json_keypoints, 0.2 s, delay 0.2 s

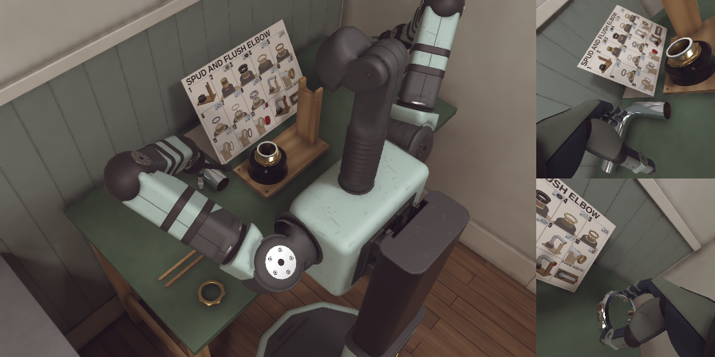R 419 -556 1018, 16 8 -98, 89 -44 11, 63, tips 13 3 104, 20 78 105, 5 79 105, -8 36 47. L 493 53 947, 0 0 -100, -82 58 0, 76, tips 13 5 105, 18 -84 105, 3 -84 105, -10 -84 102. Base. Camera -239 533 2013, 43 -44 -79, -72 -70 0
{"right": {"points": [399.4, -565.0, 1135.6, 381.9, -537.8, 1012.9, 455.6, -574.2, 1022.2], "thumb": [13.1, 3.1, 104.4], "index": [19.5, 78.0, 105.2], "middle": [5.3, 78.6, 105.1], "ring": [-8.1, 35.5, 46.6]}, "left": {"points": [492.4, 52.6, 1067.4, 453.5, 80.3, 947.3, 531.8, 24.7, 947.5], "thumb": [12.6, 4.8, 104.8], "index": [17.6, -83.9, 105.1], "middle": [3.4, -83.8, 105.5], "ring": [-10.2, -83.6, 102.4]}, "base": [0.0, 0.0, 0.000]}

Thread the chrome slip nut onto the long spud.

{"right": {"points": [421.8, -480.7, 1184.3, 406.4, -464.5, 1061.6, 473.4, -471.8, 1071.1], "thumb": [13.8, 24.4, 103.2], "index": [18.9, 67.8, 106.3], "middle": [4.7, 68.5, 105.0], "ring": [-8.1, 35.6, 46.5]}, "left": {"points": [492.5, 52.9, 1067.4, 453.6, 80.5, 947.3, 531.9, 24.9, 947.5], "index": [17.5, -83.8, 105.1], "middle": [3.4, -84.0, 105.5], "ring": [-10.2, -83.2, 102.3]}, "base": [-0.1, -0.1, 0.000]}
